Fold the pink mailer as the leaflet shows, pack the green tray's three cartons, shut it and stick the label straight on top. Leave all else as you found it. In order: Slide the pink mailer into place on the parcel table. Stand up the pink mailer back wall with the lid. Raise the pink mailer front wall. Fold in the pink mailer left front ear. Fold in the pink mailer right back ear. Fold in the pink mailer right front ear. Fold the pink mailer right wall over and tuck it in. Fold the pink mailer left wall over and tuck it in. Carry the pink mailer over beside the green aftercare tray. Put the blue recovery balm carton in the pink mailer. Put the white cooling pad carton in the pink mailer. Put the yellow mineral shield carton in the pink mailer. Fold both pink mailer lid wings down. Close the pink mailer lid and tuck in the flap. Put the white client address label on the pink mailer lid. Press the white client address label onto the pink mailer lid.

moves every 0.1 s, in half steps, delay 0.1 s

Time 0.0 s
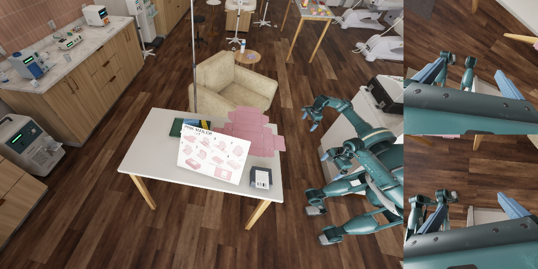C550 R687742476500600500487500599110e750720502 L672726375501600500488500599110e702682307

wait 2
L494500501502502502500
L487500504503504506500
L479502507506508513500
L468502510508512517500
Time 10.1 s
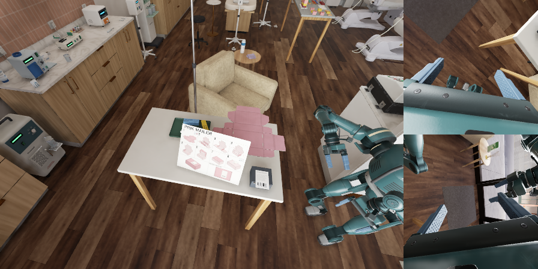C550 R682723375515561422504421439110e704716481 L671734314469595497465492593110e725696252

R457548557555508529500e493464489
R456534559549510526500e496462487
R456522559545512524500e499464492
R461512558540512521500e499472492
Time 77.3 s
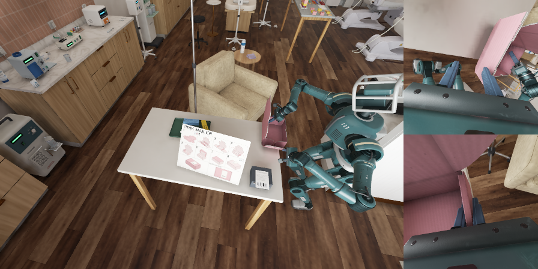C550 R630768507447584511521500598009e696723566 L631752419501576565499435576050e685717329

L478480580519508480500
L484494579518504482500
L493506572518502486500
L498514562517500490500e477514523
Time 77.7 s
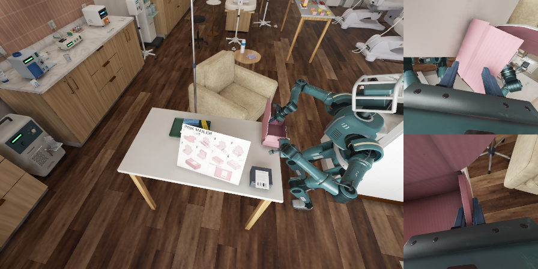C550 R630768507447584512521500598009e696722566 L628748436515565574492426567050e671718340

L497522554515498494500
L494526546510498497500
L491526539
L491522527494500501500
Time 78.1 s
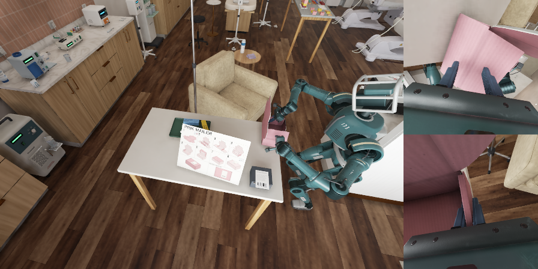C550 R630768507447584512521500598009e696722566 L627752447518557580489420559050e667722345

L494518517483500506500
L499516512474500513500
L499516510468500516500
L497516508467500520500
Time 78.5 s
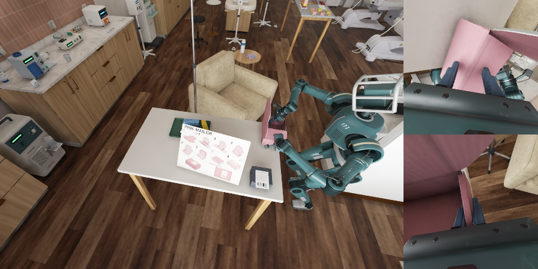C550 R630768507447584512521500598009e696722566 L627755450514568572494428569050e663720349

L495516507467500522500
L493516507469496524500e487456527
L491516505470494527500
L489514505474494529500
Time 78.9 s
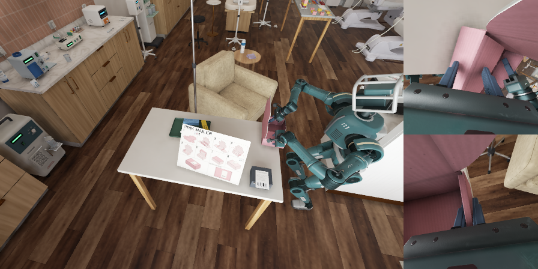C550 R630768507447584512521500598009e696722566 L626758452499584555504445584050e660712354

L487514504476496529500
L487516504476496529500
L487516504476496529500
L490516503476498529500
